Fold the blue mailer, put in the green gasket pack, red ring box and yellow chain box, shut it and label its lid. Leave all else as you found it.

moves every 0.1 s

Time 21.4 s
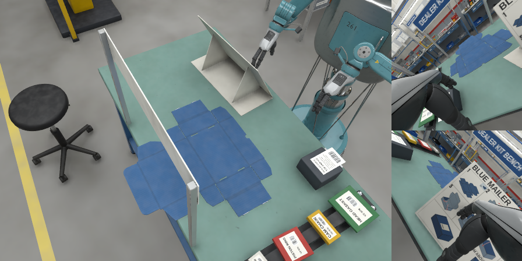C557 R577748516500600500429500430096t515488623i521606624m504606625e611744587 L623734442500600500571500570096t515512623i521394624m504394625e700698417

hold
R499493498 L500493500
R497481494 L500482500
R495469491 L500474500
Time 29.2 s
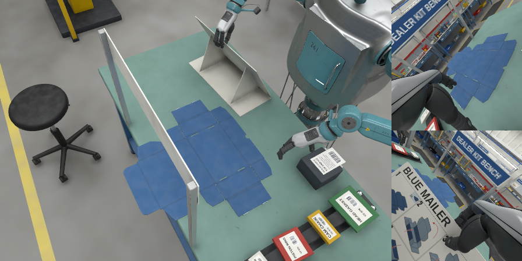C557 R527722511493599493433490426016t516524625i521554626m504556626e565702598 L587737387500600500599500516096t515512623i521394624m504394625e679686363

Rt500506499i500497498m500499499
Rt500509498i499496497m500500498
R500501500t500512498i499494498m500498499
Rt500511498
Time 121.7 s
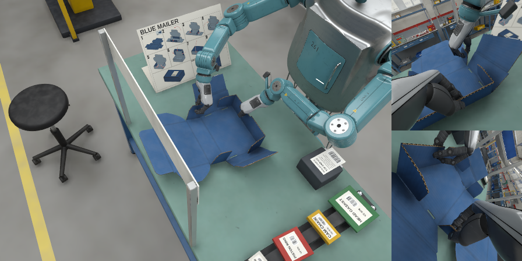C557 R502768459459591500537516408002t515536625i521554626m504554626e543712542 L552770457490594534587492548000t515463624i521452625m505448623e617711392

Rt502515495i499489496m500497498
Rt502518493i499486495m500495497
hold
Ri498486494
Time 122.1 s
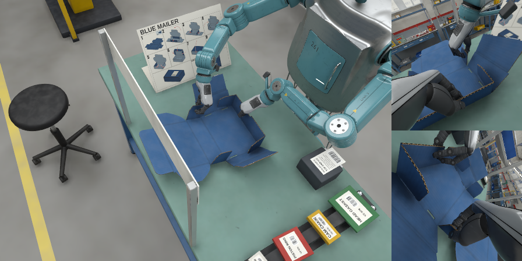C557 R502768459459591500537516408000t515539624i522553626m504553625e543712542 L552770457490594534587492548000t515463624i521452625m505448623e617711392

R499501500500500500500
hold
hold
hold
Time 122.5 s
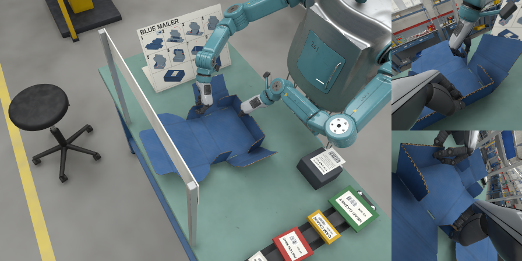C557 R502768459460591500537516408000t514539624i519552626m504553624e543712542 L552770457490594534587492548000t515463624i521452625m505448623e617711392

R503500503499500501500
R507499505497499503500
R510500506497499503500
R512501506497499502500 L501508500500500499500t507467484m500507497
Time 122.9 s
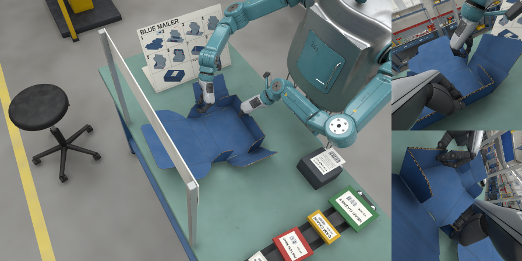C557 R504768460457590496537514408000t514539624i519552626m504553624e543714547 L552770457490594534587492548000t515463624i521452625m505448624e617711392

R512502505497499502500
R512503505497499502500
R512505506497499502500
R513506506497499502500
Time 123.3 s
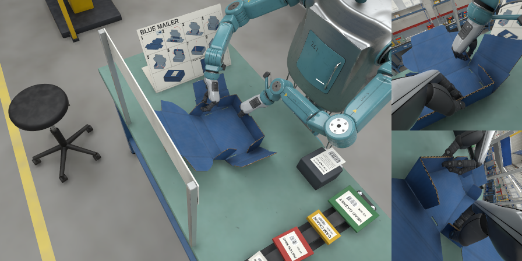C557 R508768462453588491538511408000t514539624i519552626m504552624e545715553 L552770457490593534588492548000t515463624i521452625m504448624e617711391

R512507506497499502500
R511508505498499502500i501486494m500497500
R508507503
hold
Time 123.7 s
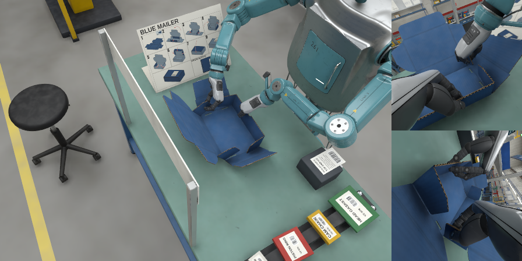C557 R512770464450586488538509408000t514539624i521552625m504552624e547717558 L552770457490593534588492548000t515463624i521452625m504448624e617711391

R502503501500500499500
R502503501
hold
R503504501
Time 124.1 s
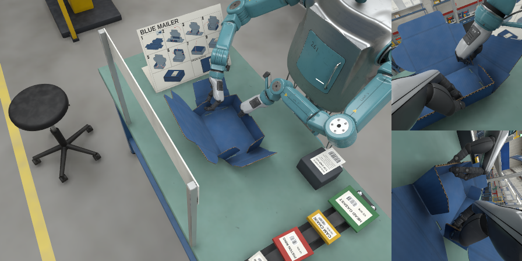C557 R512770464450585487538509408000t514539624i521551625m504552625e548717558 L552770457490593534588492548000t515463624i521452625m504448624e617711391

R506507504498500503500 L500508499500502499500i498519491
R510511507495500506500 L498508498500504499500
R512514508493499508500 L497508497499504499500
R511515506493498509500 L496508497499504499500
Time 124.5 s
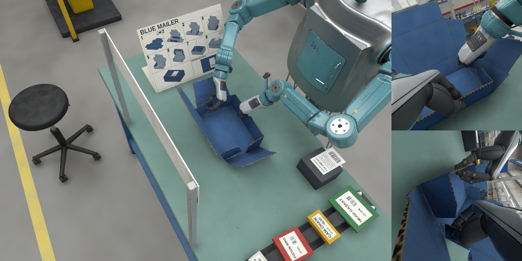C557 R514772465443580481538506408000t513539624i521551625m504552625e551720563 L551770457492593535590491544000t515463624i521452625m504450623e617710391

R509515505494499510500
R508514504494500511500
R507512503495500511500t505517494i499488495
R505511503496500510500
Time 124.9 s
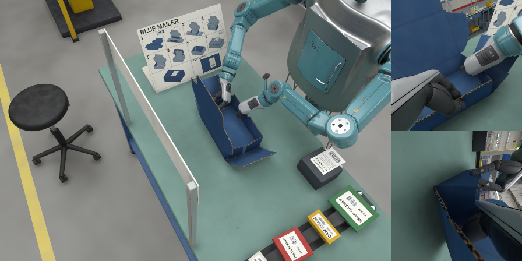C557 R517776467430567474538504408000t513539624i522551625m504553625e559727568 L550770456493593535590491542000t516463624i521452625m504450623e617710390

R502509501496500508500
R501508500497500506500
R500507500499500504500
R500508501
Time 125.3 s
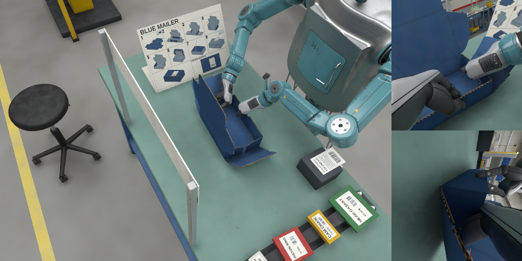C557 R517776466425559471538502407000t514538624i523551625m504552625e563730569 L550770456493593535590491542000t516463624i521452625m504450623e617710390

Lt506467483m500504498
hold
Lt505474489i498514494m500503499
Rt505518493 Lt502491497i499505498m500501499
Lt500501500i499500500m501500500
Lt499501500i499499500m500499500
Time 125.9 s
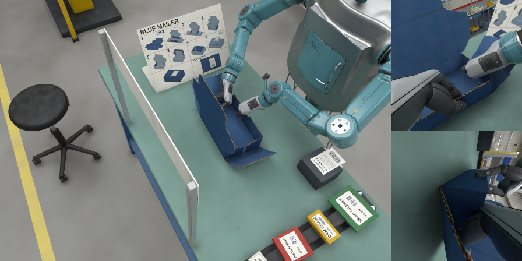C557 R517776466425559471538503407000t514538624i523551625m504552625e563730569 L550771456493594535590491542000t516465624i521450625m504449623e617710391

Lt499501500i500498500m500498500
Lt499502500i500498500m500497500
Lt500504499i500491500m500494500
Rt506518493i497487494m501497498 Lt499510499i500481500m500488501
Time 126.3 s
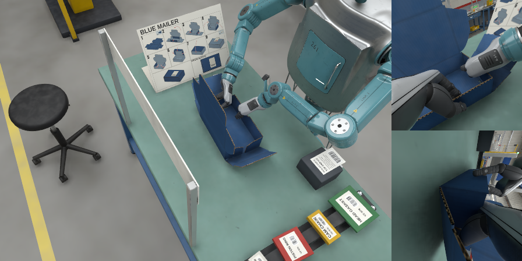C557 R517776466425559471538503407000t514538624i523551625m504552625e563730569 L550772456493594535590491542007t516468624i521447626m504445623e617710391

Lt499510500i500476497m500487502
Lt500505500i500486499m500490501
Li500496500m500495501
Lt500499500
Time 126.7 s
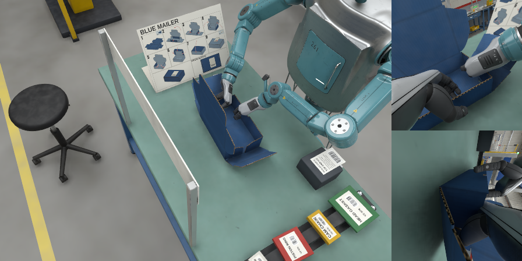C557 R517776466425559471538503407000t514538624i522551625m505552625e563730569 L550772456493594534590491542029t515475624i521430625m504433625e617710391

Li500502501
Lm500499500
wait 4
L499501500
hold
hold
hold
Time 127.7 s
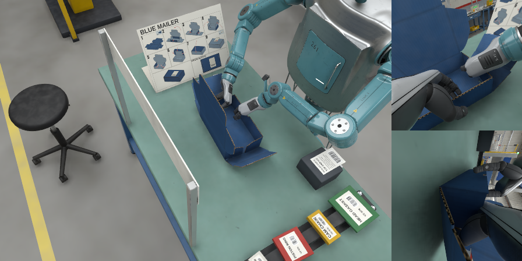C557 R517776466425559471538503407000t514538624i522551625m505552625e563730569 L550772456493594534590491542028t515475624i521431625m504432625e617710391

Rt507518493 L499490500t500506500i500494500m500494500
L499478500500501500500t500512500i500489500m500488500
L499471498499502500500t500517500i500484500m500484500
L500470494497504500500t500514500i500487500m500487500e495478491
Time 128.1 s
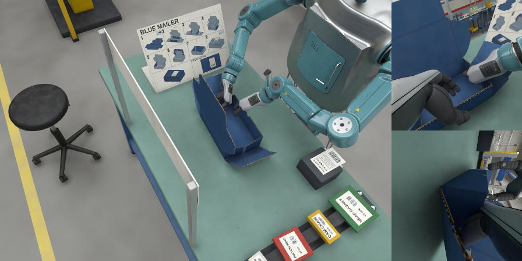C557 R517776466425559471538503407000t515538624i522551625m505552625e563730569 L550762456494594534591492540054t515488624i521418626m504418625e617707389

L500471485492509500500
L501474477487515499500
L501475472485518499500
L502476471485519500500
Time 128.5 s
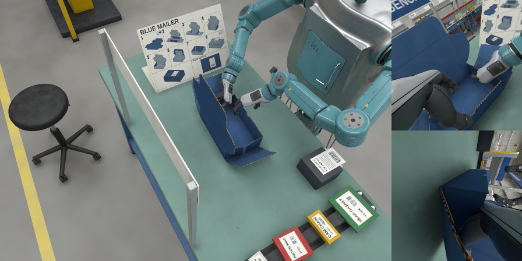C557 R517776466425559471538503407000t515538624i522551625m505552625e563730569 L551751445499599516598498521065t515493624i521413625m504413625e617694383

L502477470485520500500
L502479473486519500500e510469487
L501487483491511500500
L500496494
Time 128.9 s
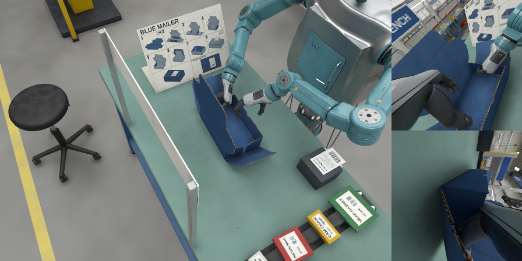C557 R517776466425559471538503407000t515538624i522551625m505552625e563730569 L552744435500600500600500500065t515493624i521413625m504413625e621683378

hold
L498500500500500500500
Rt508519493m500498499 L499500500
L500500498500502500500
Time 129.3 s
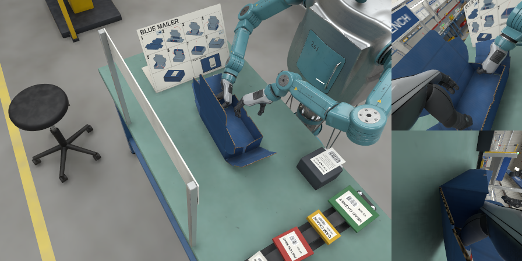C557 R517776466425559471538503407000t515539624i522551625m505553625e563730569 L552744435500600500600500499065t515493624i521413625m504413625e621683378

L501499491498512501500
L503498484495523502500
L504497480494528503500
L504497480495529504500
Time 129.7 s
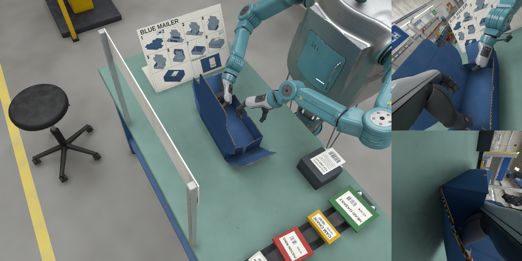C557 R517776466425559471538503407000t515539624i522551625m505553625e563730569 L553743428496600494594502467065t515493624i521413625m504413625e627680373

L503497480495529504500e518484489
L504498480495529503500
L504497479495528503500
L504497478495529504500
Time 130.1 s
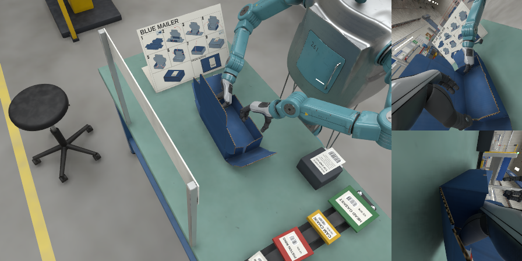C557 R517776466425560471538503407000t515539624i522551625m505553625e563730569 L555741420487599491572503431065t515493624i521413625m504413625e634674369

L505499475495529504500
L507501470496528505500
L511507459500523507500
L514512448505516509500
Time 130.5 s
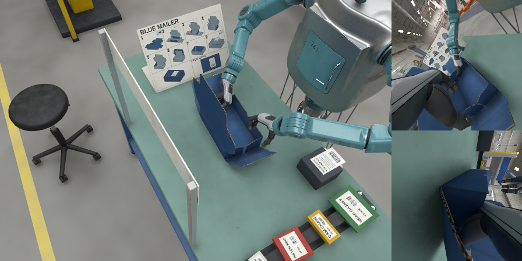C557 R517776466425560471538503407000t515539624i522551625m505553625e563730569 L557742407477597494545505411065t515493624i521413625m504413625e642680365

L516516443508510510500
L516518443510506510500
L514522446511505510500e515525502
L512528453512505510500
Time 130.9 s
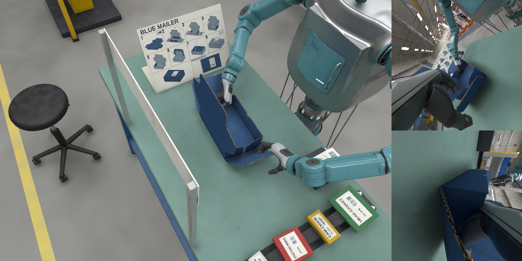C557 R517776466425560471538503407000t515539624i522551625m505553625e563730569 L564751382461591513532527409065t515494624i521413625m504413625e654692364

L506535471512505508500
L499540490511504506500e477540518
L492532508509504505500e479536520
L489520520508503504500e484527517
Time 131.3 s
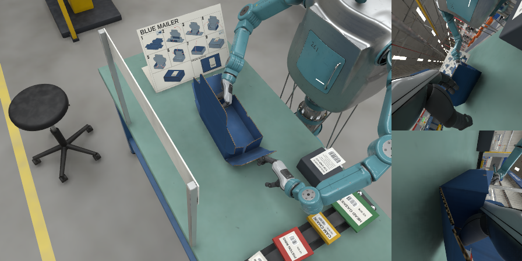C557 R517776466425560471538503407000t515539624i522551625m505553625e563730569 L564763379455584529524543413065t515494624i521413625m504413625e647707371

L486506525507503503500e489517514
L485497526507503503500e491514512
L485493527508503504500
L485493527508503504500
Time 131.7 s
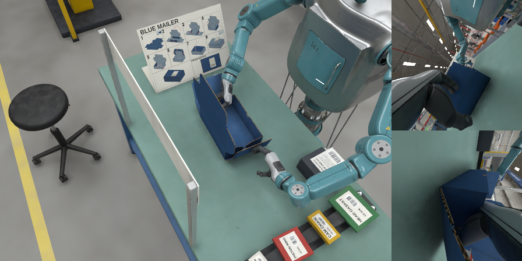C557 R517776466425560471538503407000t515539624i522551625m505553625e563730569 L558763392452577542517555418065t515494624i521413625m504413625e642714376

L485494527507502503500e491511512
L485495528506502502500
L486497529504502502500
L486499529503501501500
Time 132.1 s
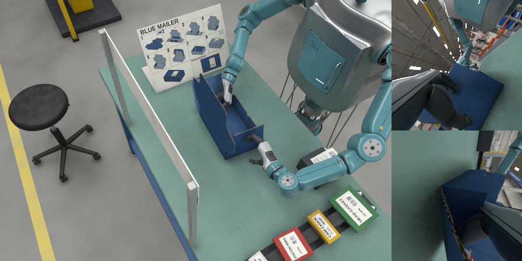C557 R517776466425560471538503407000t515539624i522551625m505553625e563730569 L552761404451572549512562422065t515494624i521414625m504413625e638718381

L489501527502500501500
L493504525501500501500
L497507525i500497500
L499508523i500496500
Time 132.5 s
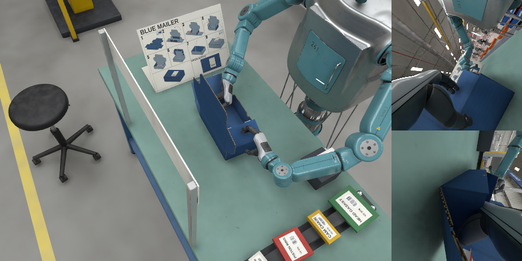C557 R517776466425559471538503407000t515539624i522551625m505553625e563730569 L550762414450570551512563424065t515494624i521414625m504413625e638721383

L500506515
Li501498500
hold
hold
L498503501495498498500t500493500i500506500m500506500
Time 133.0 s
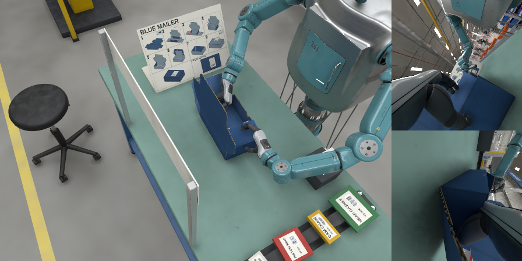C557 R517776466425559471538503407000t515539624i522551625m505553625e563730569 L550763417450570551512563424066t515494624i521411625m504413625e639723384

L497504501490496495500t500488500i500512500m500511500e506491489
L497504501488495494500t500487500m500512500
L497505501487496494500t500501500i500512500m500505500
L497506502486496494500i500505500m500504500
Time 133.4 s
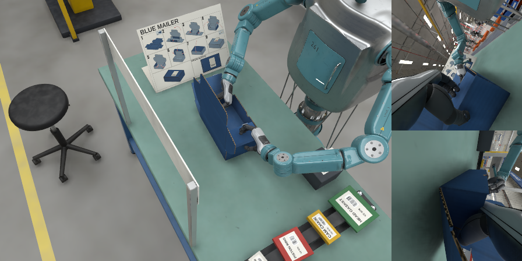C557 R517776466425559471538503407000t515539624i522551625m505553625e563731569 L549765417453581536521549415047t515484624i521420626m504425625e641719380

L497506502486495493500i500505500
Rt508519492i498485493 L497506500486494493500t501494500i500504500
L497506500486494493500t501491500
L497507500486495493500i500504499
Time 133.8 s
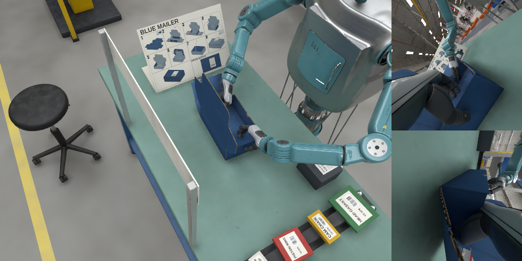C557 R517776466425559471538503407000t517538624i527550625m505553624e563731568 L548767417460591514531528409043t516484624i521424626m504427625e640713376

Ri492485492m500499500 L498507500487495494500e489480494
L499505500491497496500
hold
Ri496485493m500498499 L499502499
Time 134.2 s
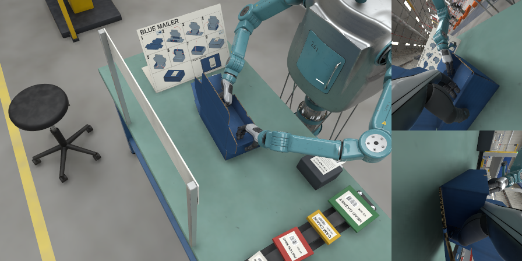C557 R517776466425560471537503407000t517539624i522551625m504553625e563731568 L548769416465594501537514408039t516480624i521425625m504427625e637707374

hold
hold
L499504500494498497500t500496499i500506500m500504499
L498507500489496494500
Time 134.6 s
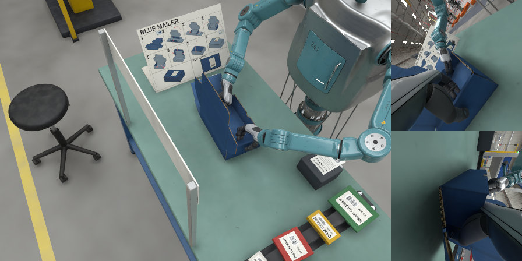C557 R517776466425559471537503407000t517539624i525551625m504553625e563731568 L548770416467594495539508408035t516478624i521426625m504429625e636706374

L497509500486495493500
L497509500486494493500t500497500i500505500m500503500
L498509501486494494500
L498509502487495494500t500498500i500504500
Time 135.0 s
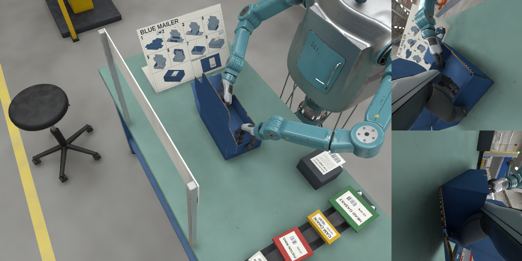C557 R517776466425559471537503407000t517539624i525551625m504553625e563731568 L548773416476594476545489411029t516475624i521430625m504432624e629700376

L498508501489496495500t500497499i500504499m500502500
L498507500492497496500t500496499m500503500
L499504500495498498500t500495499i500503499
L499502501t500495499i500503500m500502500
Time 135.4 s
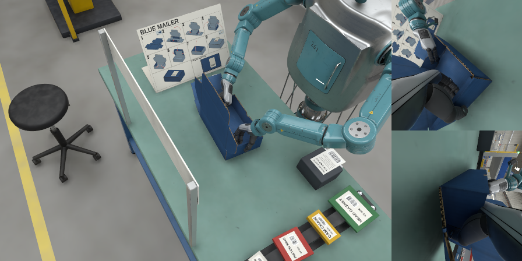C557 R517776466425559471537503407000t517539624i525551625m504553625e563731568 L548775416482591463548475416025t516474623i521434624m504434625e624700379

Lt500494499i500503500m500502500
Lt500492499i500504500m500503500
Lt501490498i500504499m500503499
L499501500503501500500t501489498i500505499m500504499
L499501501505502502500t501487497i500506499m500505499
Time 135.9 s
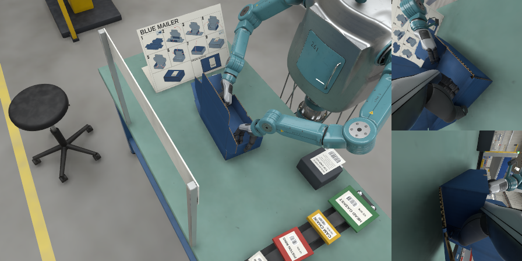C557 R517776466425559471537503407000t517539624i525551625m504553625e563731568 L548775416482592465548477415023t516474624i521435624m504435625e624700379

L500500500506503503500t501486497i500507499
L501499499506503503500t501485496i500507498m500505498
L501499499506502502500t501484496i499509498m501506498
L501499498505502502500t501484496i499510497m501507498
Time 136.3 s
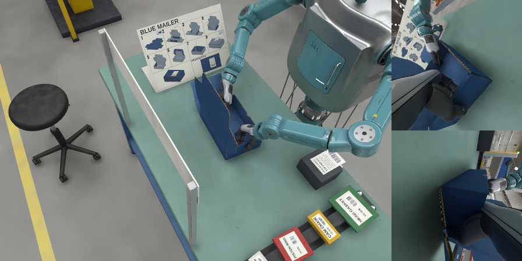C557 R517776466425559471538503407000t517539624i525551625m504553625e563731569 L548775415477594474546486412021t516472623i521436625m504437625e627701377

L501499497504501502500t501483495i499511497
L501499497t501482495i500512497m500508498
L501500497501501500500t501482494i500513496m500509496
Lt502481494i500515495m500510496
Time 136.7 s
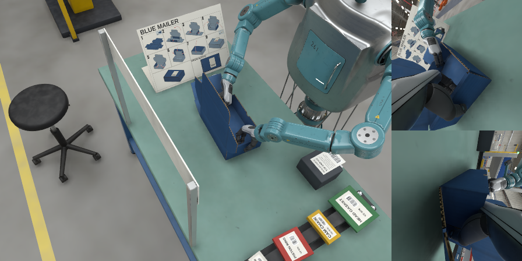C557 R517776466425559471538503407000t517539624i525551625m504553625e563731569 L548774415475594477544490411018t516469623i521435625m504436626e629701376

L501501497500500500500
Rm500497499 Lt502480494i499516495m500511496
L500501497t502479493
Lt502479492i499517494m501511495
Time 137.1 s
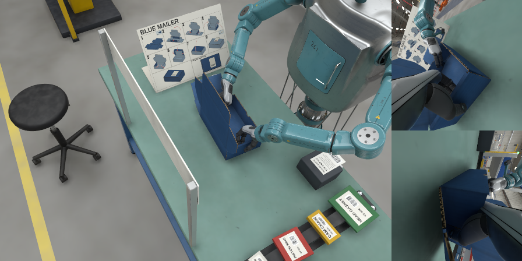C557 R517776466425559471538503407000t517539624i525551625m504553625e563731569 L549774415475594477544490411017t516469623i521436625m503437626e630701376

L500500497t502478492i499518494m501512495
Lt502476491i499519493m501513495
hold
Lt502476490i499517493m500511495
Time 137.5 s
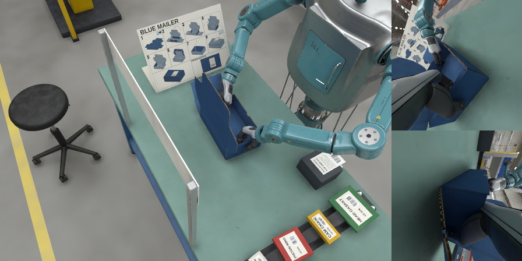C557 R517776466425559471538503407000t517539624i525551625m504553625e563731569 L549774414475594477544490411004t516463622i520444623m504443624e630701376

Lt502481493i500511496m500508497
Lt501483493i500510496
L498501503502500501500t502479491i500512495
L497501504503501501500t502480492i499511496m501508496
L498500504503501501500t502478491i499511496
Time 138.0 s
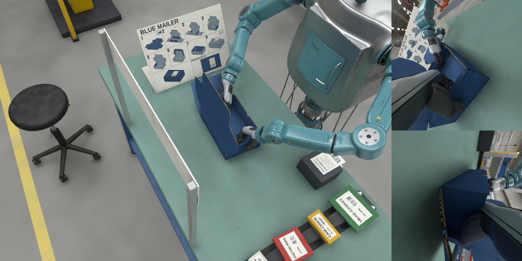C557 R517776466425559471538503407000t517539624i525551625m504553625e563730569 L549774414475594479544492411004t516464623i521445623m504444624e631702376

L499500502t503475488i499513494m501509495
Lt503472487i499516493m500510495
L500500499
Lt503471486i500518492m501512494
